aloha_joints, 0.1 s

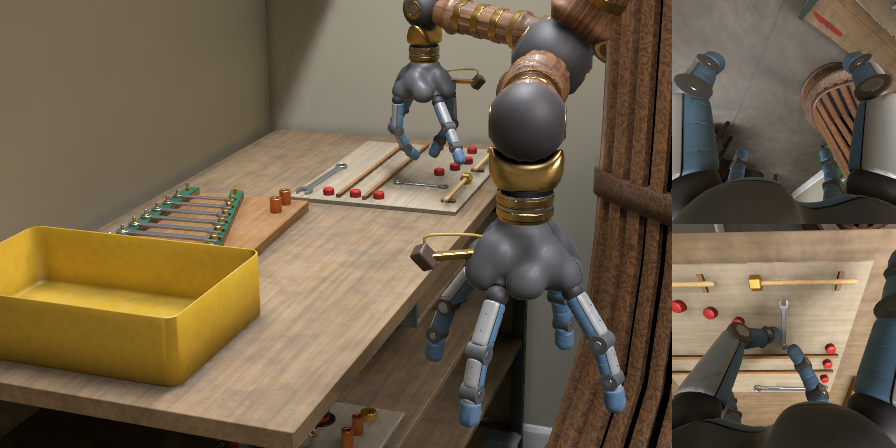R joints 14 -30 59 115 26 -98 -61, 24 -612 85, 0 0 -100, 100 -8 0, 21, tips 0 -20 179, 145 0 158, 0 21 179, -146 0 158. L joints -69 37 113 113 -34 -96 64, 477 328 105, 0 0 -100, 44 -90 0, 195, tips 0 110 179, 110 0 179, 0 -110 179, -110 0 179. Torso joints 590. Base. Camera 1157 1236 653, -43 -85 -32, -89 46 -2
[-1.212, 0.638, 1.970, 1.975, -0.585, -1.680, 1.117, 1.00, 0.000, 0.110, 0.179, 0.110, 0.000, 0.179, 0.000, -0.110, 0.179, -0.110, 0.000, 0.179, 0.242, -0.528, 1.036, 2.006, 0.449, -1.703, -1.073, 0.11, 0.000, -0.020, 0.179, 0.145, 0.000, 0.158, 0.000, 0.021, 0.179, -0.146, 0.000, 0.158, 0.590, 0.000, 0.000, 0.000]

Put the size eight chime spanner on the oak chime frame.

[-1.212, 0.638, 1.970, 1.976, -0.585, -1.680, 1.117, 1.00, 0.000, 0.110, 0.179, 0.110, 0.000, 0.179, 0.000, -0.110, 0.179, -0.110, 0.000, 0.179, 0.240, -0.527, 1.037, 2.006, 0.448, -1.704, -1.073, 0.16, 0.000, -0.030, 0.182, 0.143, 0.000, 0.161, 0.000, 0.030, 0.182, -0.142, 0.000, 0.160, 0.590, 0.000, 0.000, 0.000]
